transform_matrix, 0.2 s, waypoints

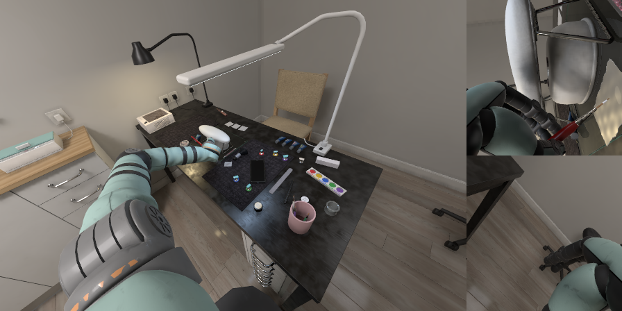R 446 -230 138, 0 0 -100, 100 0 0, 81, tips 13 -10 103, 18 89 104, 3 90 105. L 452 696 72, -15 78 -61, -89 -38 -27, 5, tips 13 -29 105, 21 -45 106, 6 -48 106. Base. Head 46 35. Camera 142 65 586, 46 59 -66, 71 -69 -12
right matrix: 0.000 1.000 -0.002 0.446 1.000 0.000 -0.001 -0.230 -0.001 -0.002 -1.000 0.138; gripper: 0.081; thumb: 0.013 -0.010 0.103; index: 0.018 0.089 0.104; middle: 0.003 0.090 0.105
left matrix: 0.440 -0.886 -0.149 0.452 -0.503 -0.380 0.776 0.696 -0.744 -0.267 -0.613 0.072; gripper: 0.005; thumb: 0.013 -0.029 0.105; index: 0.021 -0.045 0.106; middle: 0.006 -0.048 0.106
base: 0.000 0.000 0.000
head: 0.803 0.614

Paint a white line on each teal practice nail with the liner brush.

right matrix: 0.000 1.000 -0.002 0.446 1.000 0.000 -0.002 -0.230 -0.002 -0.002 -1.000 0.138
left matrix: 0.440 -0.886 -0.149 0.452 -0.503 -0.380 0.776 0.700 -0.744 -0.267 -0.613 0.065; gripper: 0.000; thumb: 0.016 -0.039 0.102; index: 0.019 -0.039 0.104; middle: 0.005 -0.045 0.104
